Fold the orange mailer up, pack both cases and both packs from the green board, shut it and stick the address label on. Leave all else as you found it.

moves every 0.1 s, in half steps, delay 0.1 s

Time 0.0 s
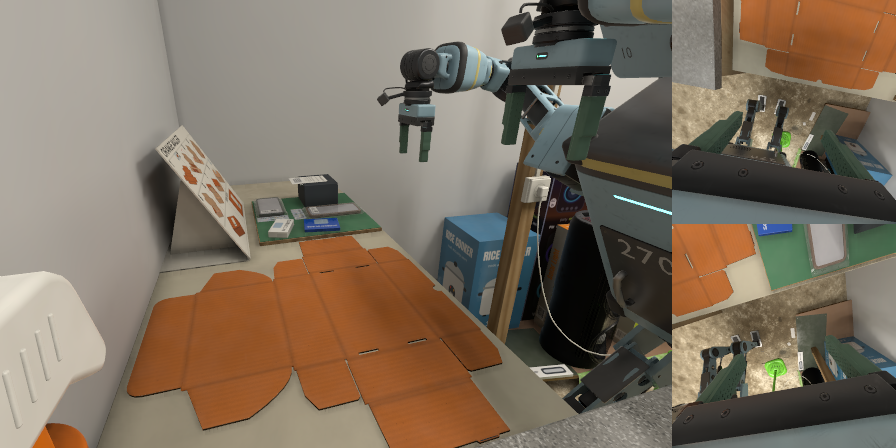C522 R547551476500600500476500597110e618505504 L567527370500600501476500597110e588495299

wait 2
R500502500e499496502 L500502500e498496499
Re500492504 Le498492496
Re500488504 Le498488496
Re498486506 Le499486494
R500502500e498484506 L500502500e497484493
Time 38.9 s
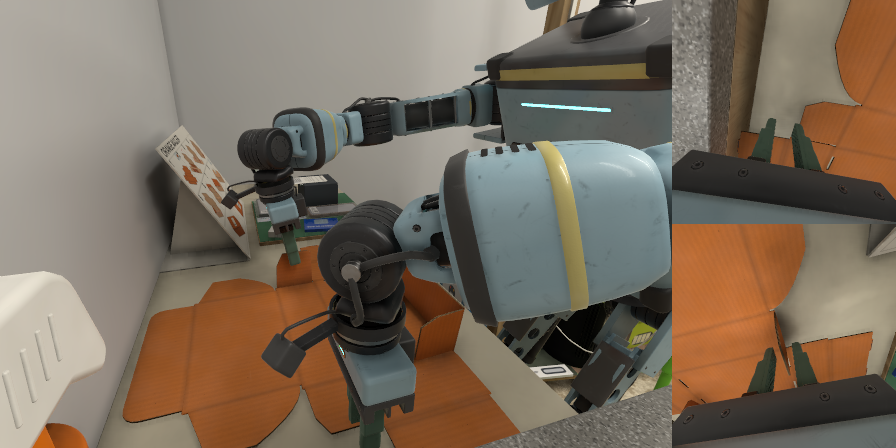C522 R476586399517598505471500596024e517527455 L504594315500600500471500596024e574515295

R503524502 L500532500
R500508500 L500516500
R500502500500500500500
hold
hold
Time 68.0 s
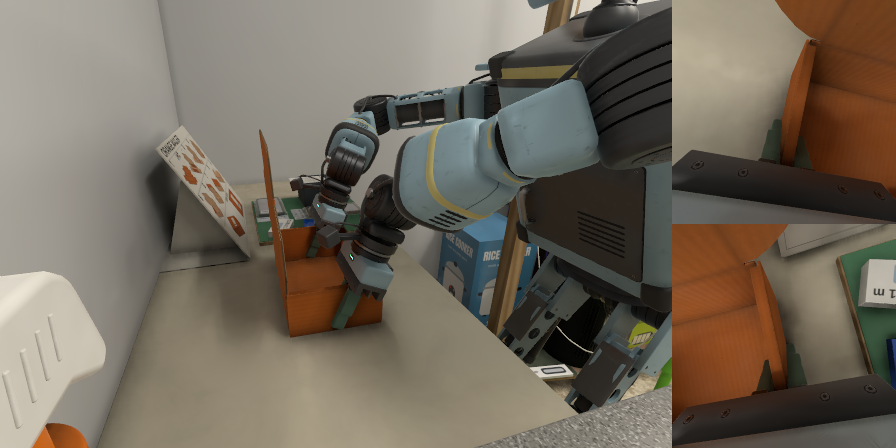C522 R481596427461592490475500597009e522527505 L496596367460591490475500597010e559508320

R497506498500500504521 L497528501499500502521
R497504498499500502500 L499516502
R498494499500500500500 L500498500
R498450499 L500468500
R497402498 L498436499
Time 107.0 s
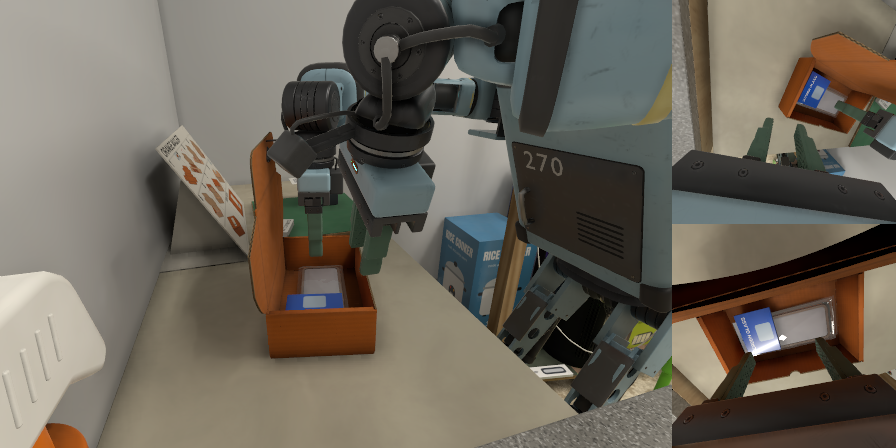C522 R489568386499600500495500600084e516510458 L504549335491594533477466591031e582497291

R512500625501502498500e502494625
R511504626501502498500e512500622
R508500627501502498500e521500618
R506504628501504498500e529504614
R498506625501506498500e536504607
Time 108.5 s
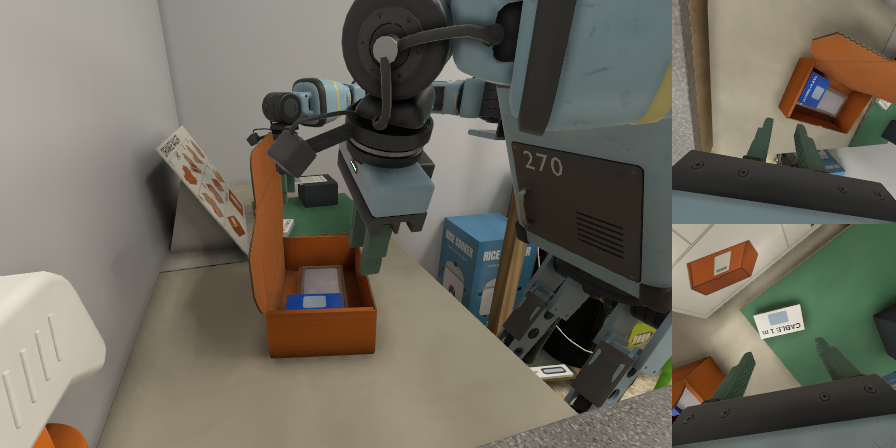C522 R463573463500600500507500600084e524513511 L504549335491594533477466591031e582497291

R488502497500500500500
hold
hold
hold
hold
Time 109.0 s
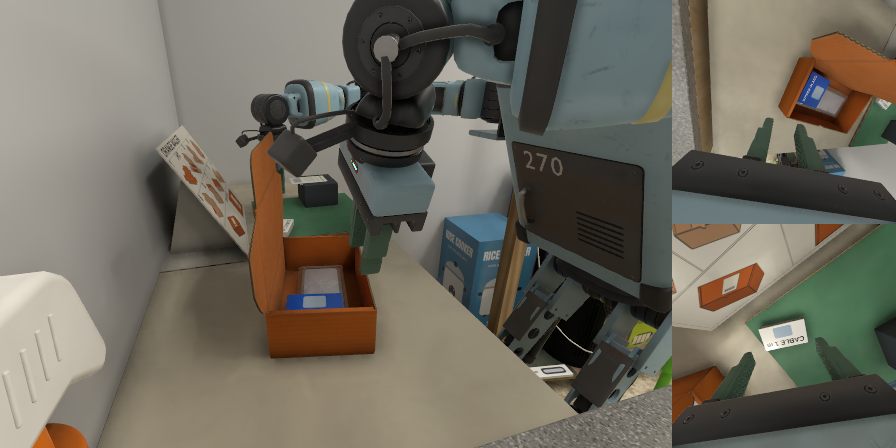C522 R458574462500600500507500600084e521514506 L504549335491594533477466591031e582497291

R507546497502500501519e500512500
R512590496e502530501
R509594497e499536497
R503570499e499528494
R500546500
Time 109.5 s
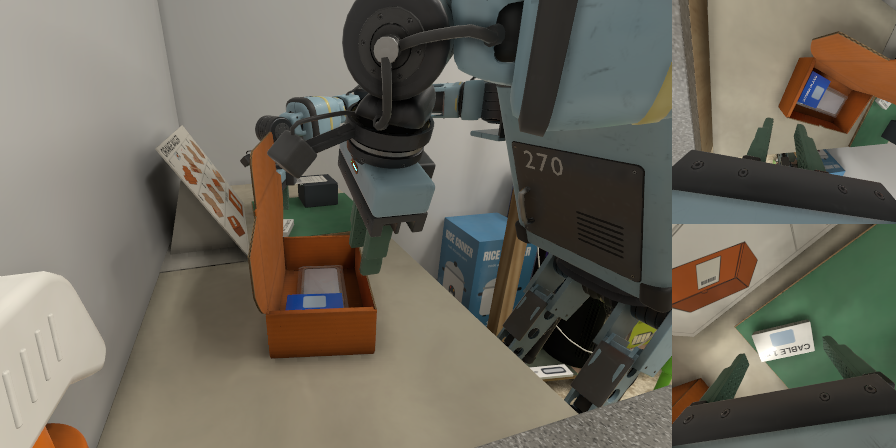C522 R460588462500600501507499600103e521519506 L504549335491594533477466591031e582497291

R500528500
R500514500
R500504500
hold
hold
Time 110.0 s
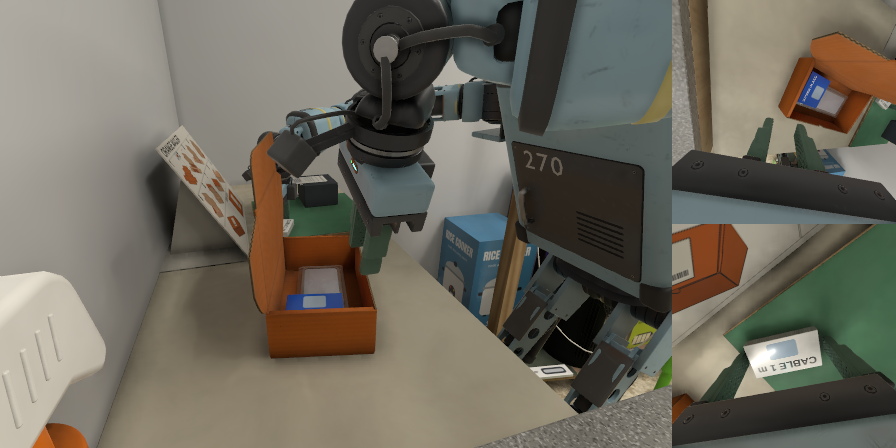C522 R460595462500600500507500600103e521522505 L504549335491594533477466591031e582497291

R500500500500500500497
hold
R500500500500500500497
hold
R500500500500500500497
hold
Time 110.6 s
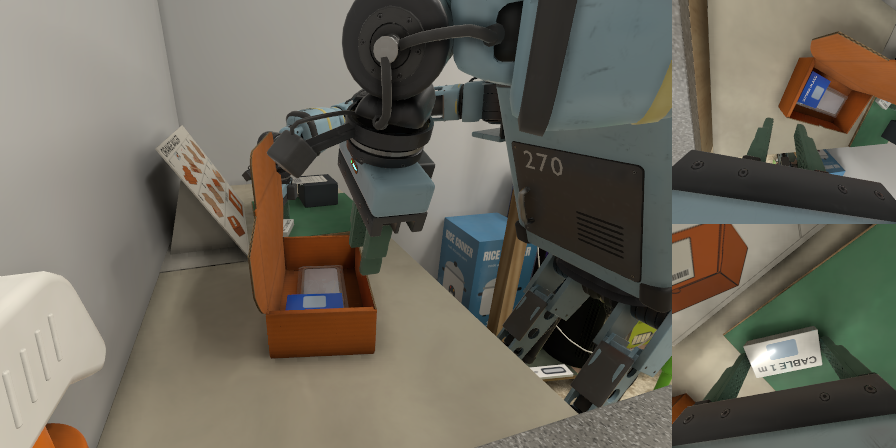C522 R460595462500600500507500600097e521522505 L504549335491594533477466591031e582497291

R500500500500500500497
hold
R500500500500500500497
hold
R500500500500500500497
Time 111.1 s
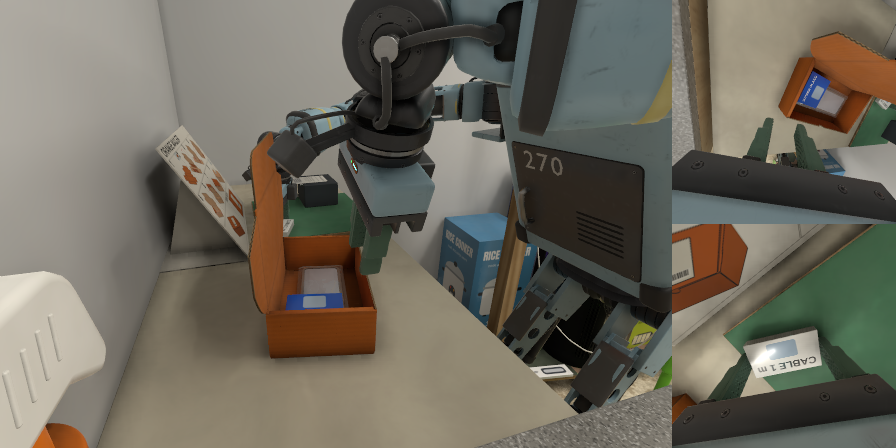C522 R460595462500600500507500600089e521522505 L504549335491594533477466591031e582497291

hold
R500500500500500500497
R500500500500500500497
R500500500500500500497
R500500500500500500497
R500500500500500500497
R500470500500500500497
R500418500500500500497
R506380499499500502497
R520374499e509442523
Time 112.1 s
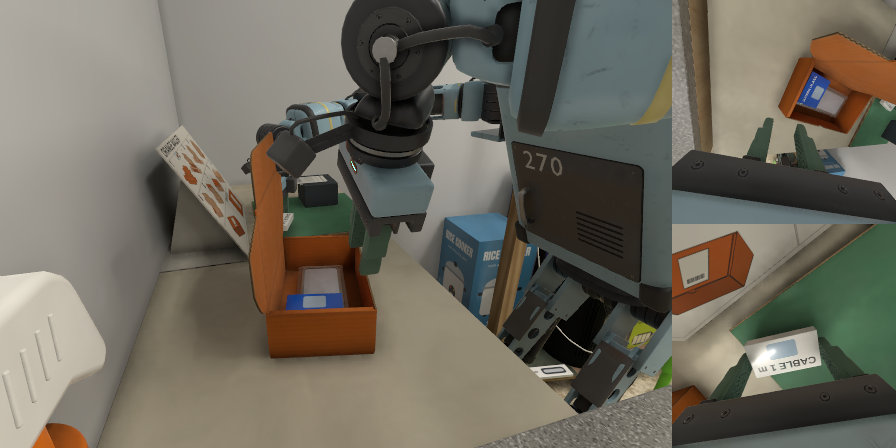C522 R460587462500600501507499600088e522519506 L504549335491594533477466591031e582497291

R549404498499500497497
R587452494
R611486486500500500497
R617498471500498500500
R597500442500494500500e506494509
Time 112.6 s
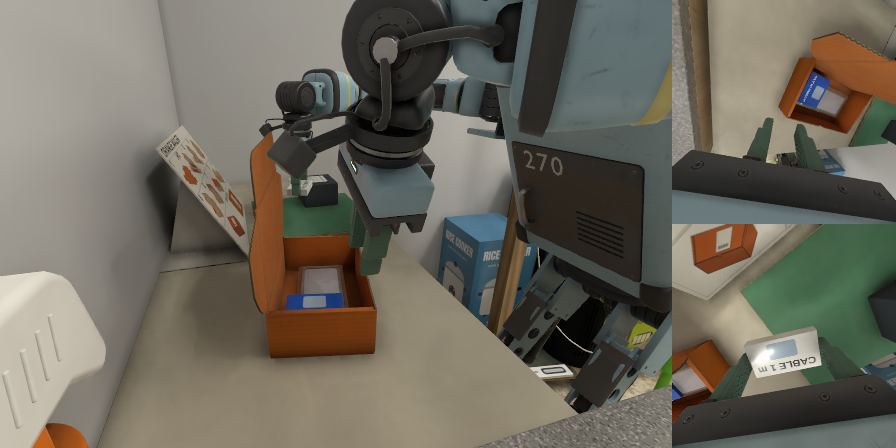C522 R477567460499600500507500600088e528510518 L504549335491594533477466591031e582497291

R563502403501490498500e474490459
R533502376499488497500e452492419
R516504369499488497500e450494404
R503504371498492499500
R490504372498496499500
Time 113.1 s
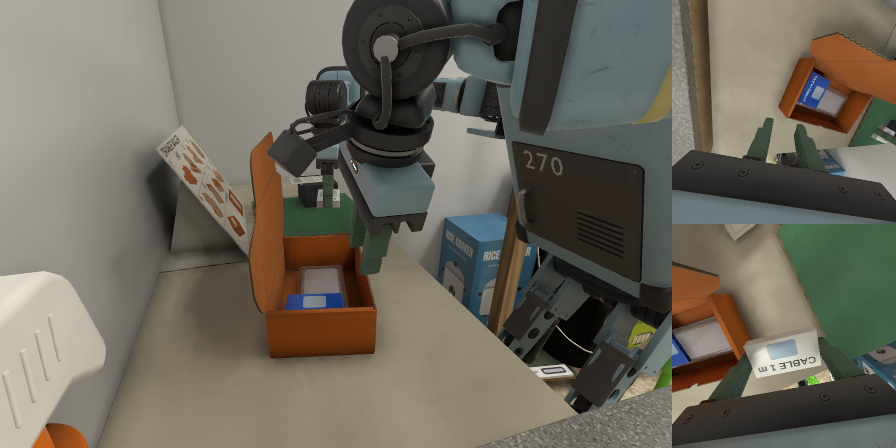C522 R493567434500600500498500600088e522508506 L504549334491594533477466591031e582497291

R480504373
R476508375500498500500e480506377
R477516392e489506388
R480526420499498502500e498512415
R486524452
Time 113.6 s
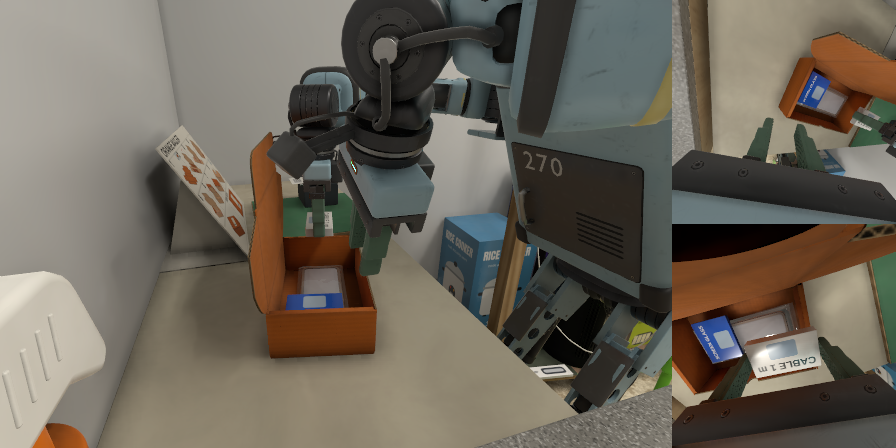C522 R488569401501600501496499600088e514510474 L504549334491594533477466591031e582498291

R493516481
R497506498
hold
hold
hold
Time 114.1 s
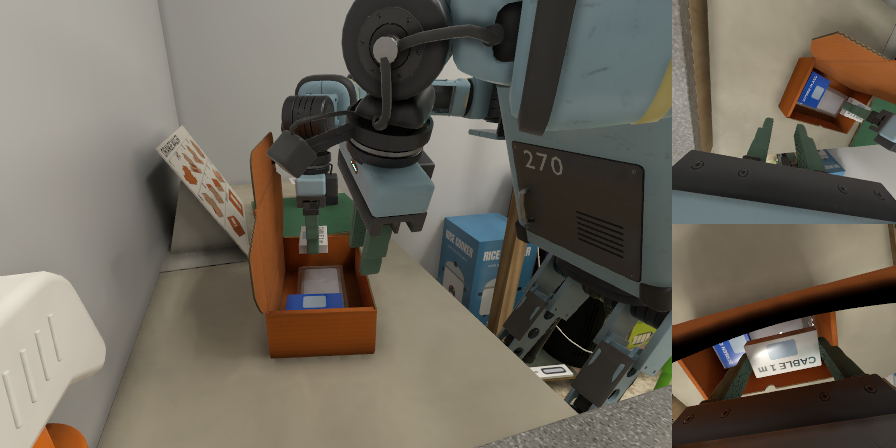C522 R487573395500600500495500600088e515512467 L504549335491594533477466591031e582497291

R500538500
R499576502
R501578503
R500554500
R501538498
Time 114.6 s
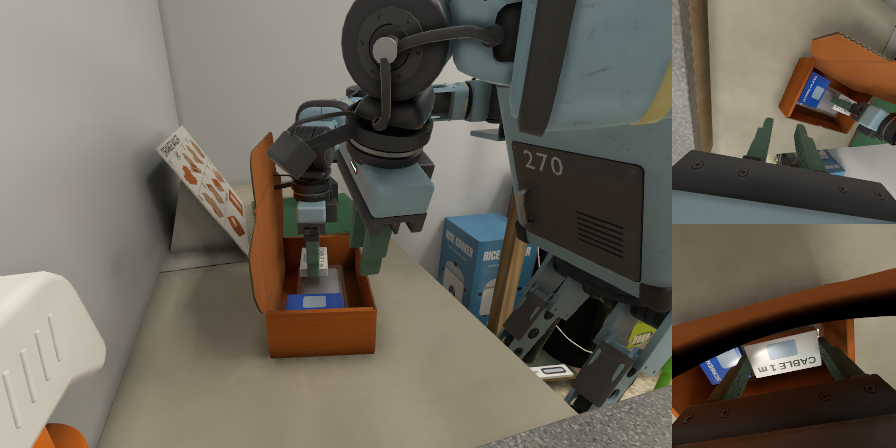C522 R486586395500600500495500600088e515518466 L504549335491594533477466591031e582497291

R500528500
R500516500
hold
hold
hold
R500498500500500500512
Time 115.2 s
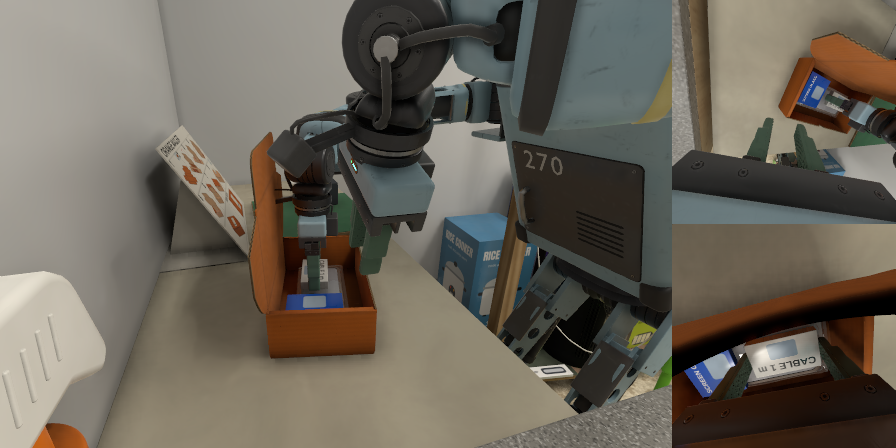C522 R486591395500600500495500600088e515522466 L504549335491594533477466591031e582497291

hold
hold
hold
R500480500e497482501
R500442500e497462505
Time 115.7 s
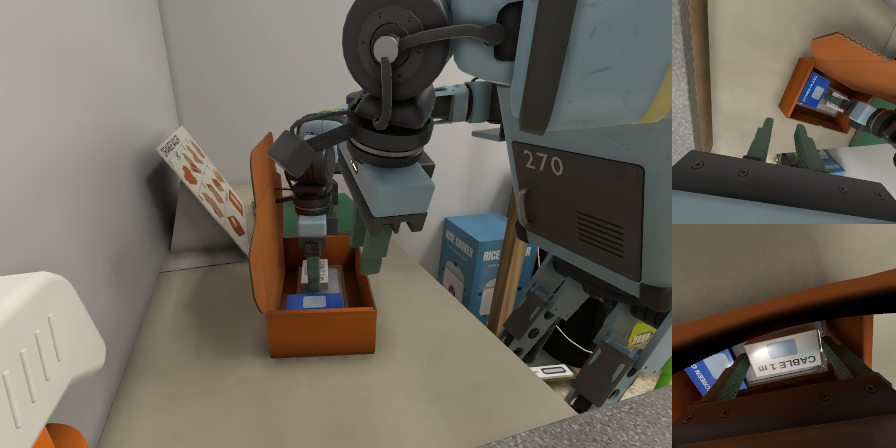C522 R487591395500600500495500600100e515522466 L504549335491594533477466591031e582497291

R501418510
R501420524
R501448550
R500478574
R500508577e504498572
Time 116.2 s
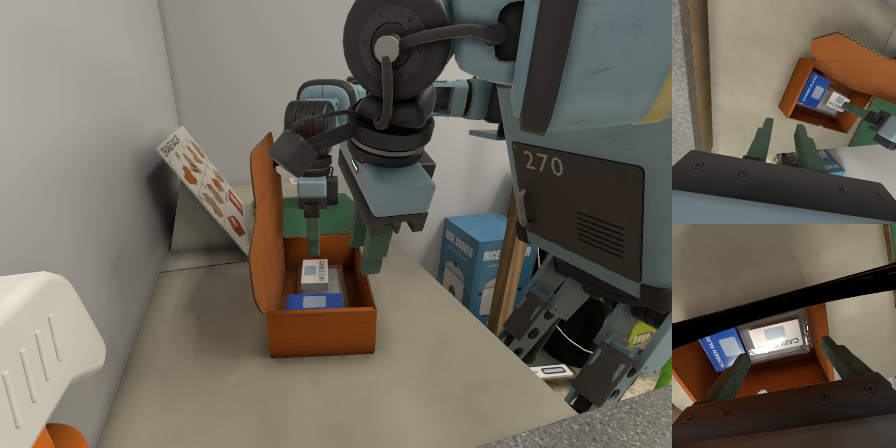C522 R487574401499600500495500600100e514512473 L504549334491594533477466591031e582497291

R501534558500498500500e505508551
R503546533
R501546513
R501536503
hold
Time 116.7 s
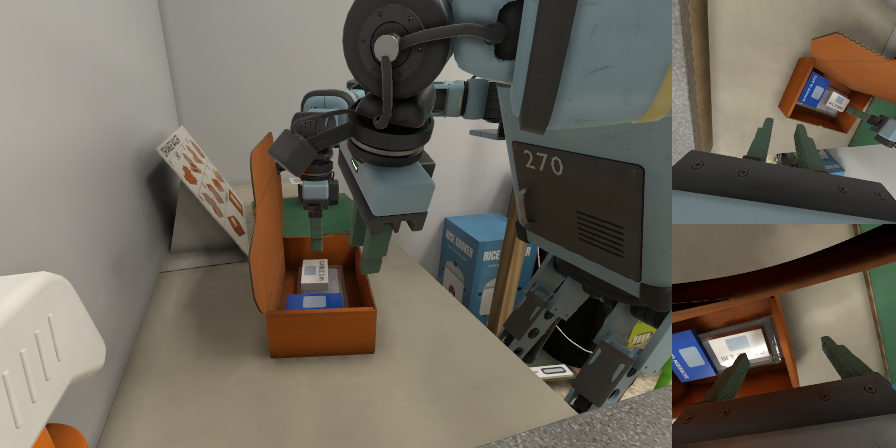C522 R487582414500600500494500600100e515515485 L504549335491594533477466591031e582497291

hold
hold
hold
R500500500500500500494
hold
